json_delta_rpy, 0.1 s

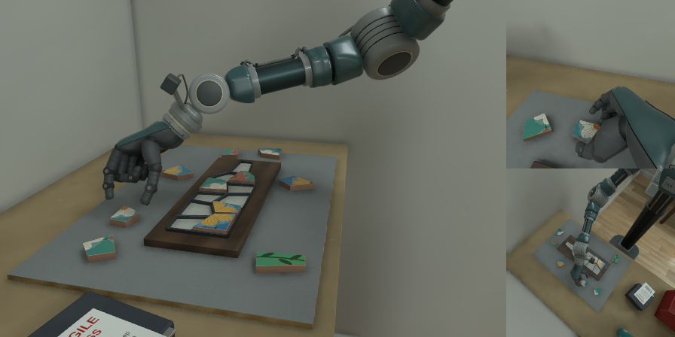R 650 -69 56, 2 54 -84, 100 -4 0, 34, tips 15 13 124, 15 81 126, 6 43 74, -10 40 66, -21 39 60. Base. Camera 276 502 354, 24 -90 -36, -97 -26 0

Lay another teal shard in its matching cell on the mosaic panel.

{"arm": {"position": {"x": 0.7, "y": 0.8, "z": -1.2}}}
